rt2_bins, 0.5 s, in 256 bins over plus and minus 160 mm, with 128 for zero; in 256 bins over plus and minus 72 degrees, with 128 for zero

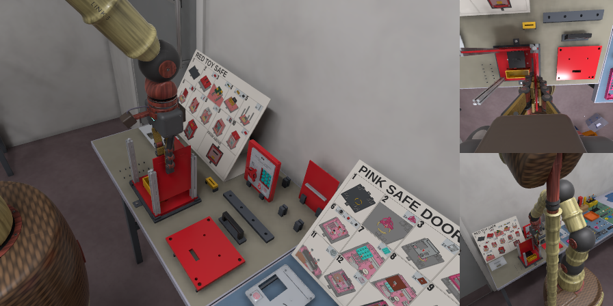R 452 -12 975, 1 0 -100, 0 -100 0, 2. Base. Camera 207 -564 1514, 48 60 -63, 81 -58 7

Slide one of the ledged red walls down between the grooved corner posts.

0 128 128 104 128 128 128 255 128 128 128
